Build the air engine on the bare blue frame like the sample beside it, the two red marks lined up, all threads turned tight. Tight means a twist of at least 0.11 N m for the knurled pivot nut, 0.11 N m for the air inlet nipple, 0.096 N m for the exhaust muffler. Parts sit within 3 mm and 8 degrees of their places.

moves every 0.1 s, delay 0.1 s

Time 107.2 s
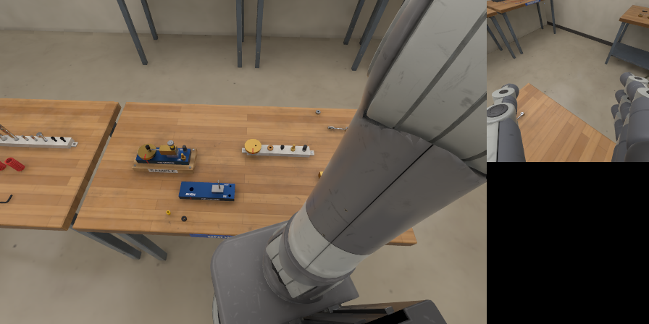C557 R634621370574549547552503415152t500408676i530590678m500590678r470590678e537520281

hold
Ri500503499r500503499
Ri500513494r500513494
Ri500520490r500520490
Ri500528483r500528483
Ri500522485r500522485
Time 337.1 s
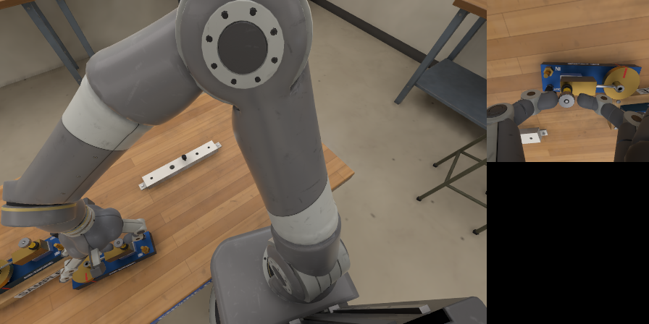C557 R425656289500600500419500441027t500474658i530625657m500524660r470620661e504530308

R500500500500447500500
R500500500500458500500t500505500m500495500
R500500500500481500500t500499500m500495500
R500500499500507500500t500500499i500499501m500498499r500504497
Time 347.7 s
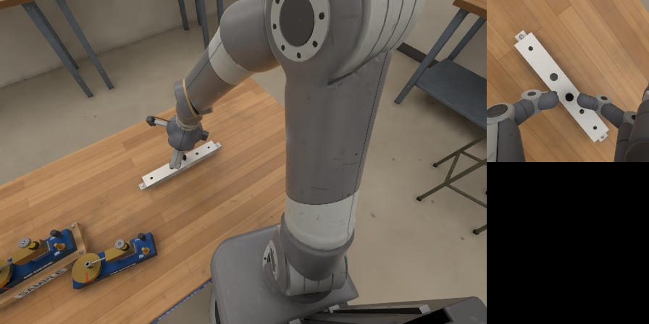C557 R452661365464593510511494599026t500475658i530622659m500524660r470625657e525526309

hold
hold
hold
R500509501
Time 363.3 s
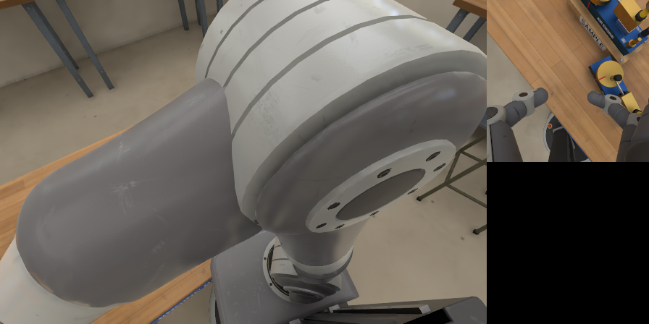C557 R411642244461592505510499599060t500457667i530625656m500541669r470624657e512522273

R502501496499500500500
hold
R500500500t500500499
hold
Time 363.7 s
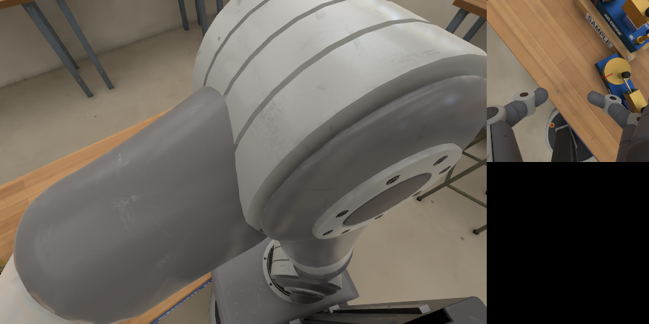C557 R412643243461592504511500599060t500457667i530625656m500541669r470624657e512522273

hold
hold
hold
hold
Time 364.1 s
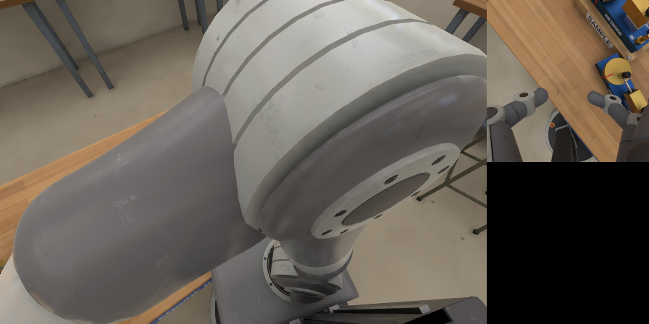C557 R412643243461592504510500599060t500457666i530625656m500541669r470624657e512522273

hold
hold
hold
hold
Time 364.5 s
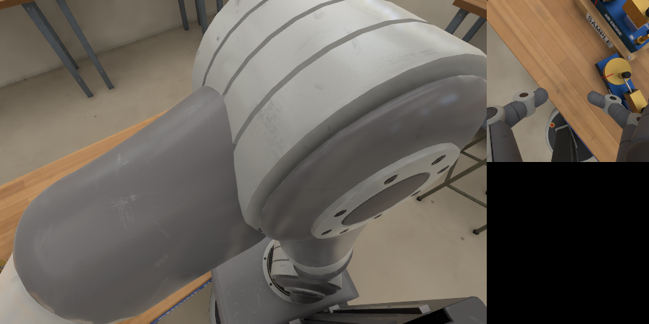C557 R412643243461592504510500599060t500457666i530625656m500541669r470624657e512522273

done
